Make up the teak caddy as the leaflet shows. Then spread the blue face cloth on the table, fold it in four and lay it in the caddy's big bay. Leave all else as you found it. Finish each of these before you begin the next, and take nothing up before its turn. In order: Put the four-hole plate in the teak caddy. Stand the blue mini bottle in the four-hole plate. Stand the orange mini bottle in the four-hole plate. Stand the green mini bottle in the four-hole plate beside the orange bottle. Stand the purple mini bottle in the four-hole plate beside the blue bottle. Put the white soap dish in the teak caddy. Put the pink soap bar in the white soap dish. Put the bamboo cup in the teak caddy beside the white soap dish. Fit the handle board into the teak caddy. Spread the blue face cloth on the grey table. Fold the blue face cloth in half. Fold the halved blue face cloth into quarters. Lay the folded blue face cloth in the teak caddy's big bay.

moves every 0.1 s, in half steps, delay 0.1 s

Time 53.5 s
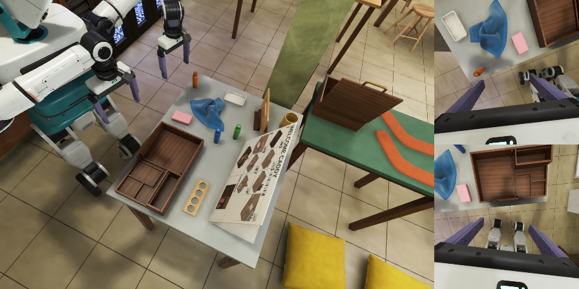C559 R427673385500600500438500421128e375617332 L468684457500600500438500421128e441622526

hold
R500494500 L500494500
R500482500e500482500 L500482500e500482500
R500466500e500464500 L500466500e500466500
R500454500e500456500 L500454500e500456500
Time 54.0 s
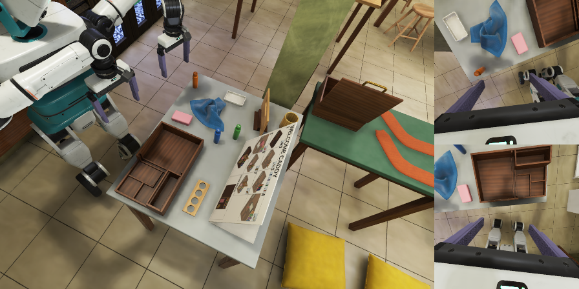C559 R427669385500600500438500421128e375613332 L468680457500600500438500421128e441618526

R500448500e500456503 L500448500e499452499
R500456500e500458500 L500454500e499456499
R499460501e500460500 L500460500e500460500
R500466500e501462499 L500468500e501464501
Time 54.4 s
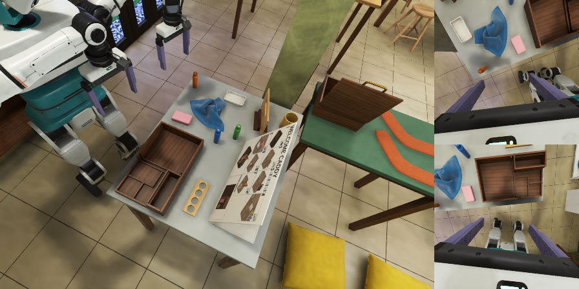C559 R427660385500600500438500421128e375606332 L468671457500600500438500421128e440611526

R500480500e500472497 L500480500e501474501
hold
hold
hold
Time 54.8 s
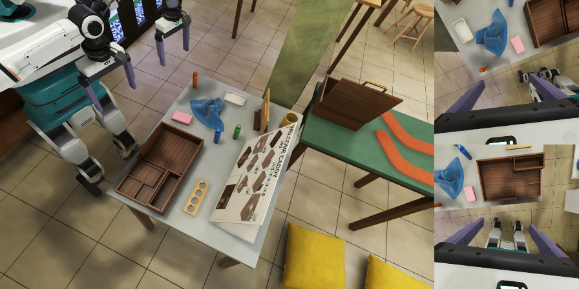C559 R427656385500600500438500421128e375600332 L468667457500600500438500421128e441605526

hold
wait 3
L501500501499500501500
L503502503497498503500
L503502503496498501500e497510508
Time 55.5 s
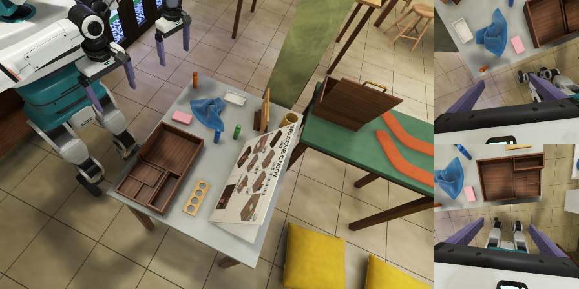C559 R427656385500600500438500421128e375600332 L468667457500600500438500421128e441606526

L503502503494498503500e494510511
R500500500 L503504503493498504500e495514510
L503506503493496504500
L504506502493496504500e497524511
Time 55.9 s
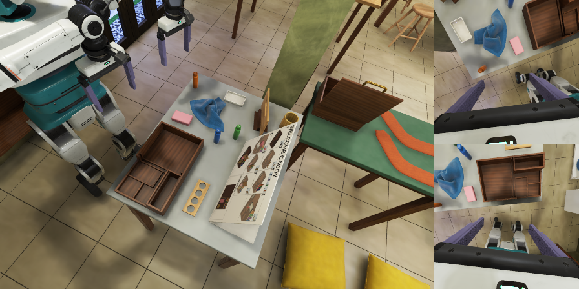C559 R427656385500600500438500421128e375600332 L469668457497600494440494420128e440610529

L504506499491498505500
L503506497490500507500
L503508494488500508500
L503510492487500507500e500532508
